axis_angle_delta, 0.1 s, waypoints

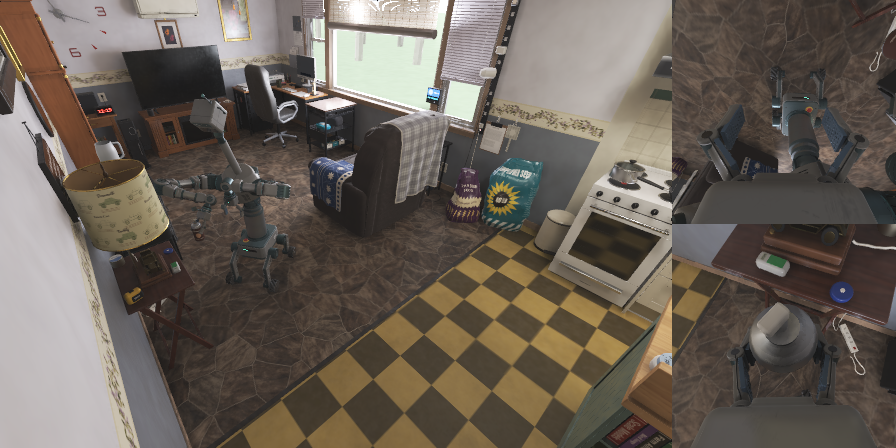R 513 -126 787, 75 -18 -64, -23 -97 0, 60. L 436 121 896, 0 0 -100, 0 -100 0, 96. Base. Camera 1860 1112 1993, -79 -19 -59, -23 97 0

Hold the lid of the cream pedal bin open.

right position: 0.0 0.0 0.0; rotation: 0.00 0.00 1.00 0.4; gripper: 5.1
left position: 0.0 0.0 0.0; rotation: -0.70 -0.71 -0.08 0.1
base: 0.3 5.0 1.8
